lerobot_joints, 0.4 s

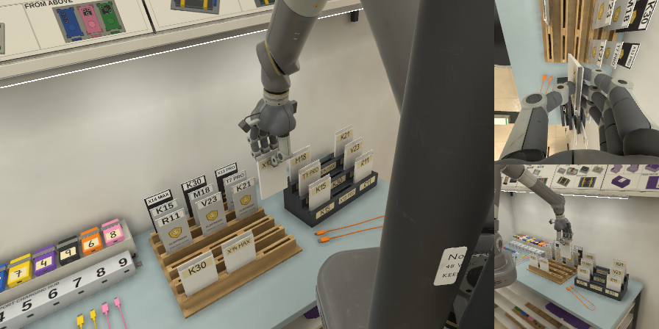R joints -64 19 -47 117 11 48 -39, 524 211 299, 17 10 -98, 85 49 20, 1, tips 0 -14 175, 30 11 178, 0 11 178, -30 10 178. Torso joints 821. Camera -204 263 735, 85 2 -53, -5 -99 -11
{"j1.pos": -64.5, "j2.pos": 18.6, "j3.pos": -46.6, "j4.pos": 116.8, "j5.pos": 11.2, "j6.pos": 47.7, "j7.pos": -38.8, "grip.pos": 1, "thumb_x.pos": 0.0, "thumb_y.pos": -14.0, "thumb_z.pos": 175.5, "index_x.pos": 30.3, "index_y.pos": 10.8, "index_z.pos": 177.8, "middle_x.pos": 0.0, "middle_y.pos": 10.6, "middle_z.pos": 178.0, "ring_x.pos": -30.3, "ring_y.pos": 10.4, "ring_z.pos": 178.0, "t1.pos": 821.4}

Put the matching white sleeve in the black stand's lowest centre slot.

{"j1.pos": -51.4, "j2.pos": 18.5, "j3.pos": -46.5, "j4.pos": 113.3, "j5.pos": 10.6, "j6.pos": 53.9, "j7.pos": -53.6, "grip.pos": 0, "thumb_x.pos": 0.0, "thumb_y.pos": 8.7, "thumb_z.pos": 164.2, "index_x.pos": 30.3, "index_y.pos": 0.0, "index_z.pos": 173.3, "middle_x.pos": 0.0, "middle_y.pos": -1.3, "middle_z.pos": 173.1, "ring_x.pos": -30.3, "ring_y.pos": -1.4, "ring_z.pos": 173.2, "t1.pos": 820.9}
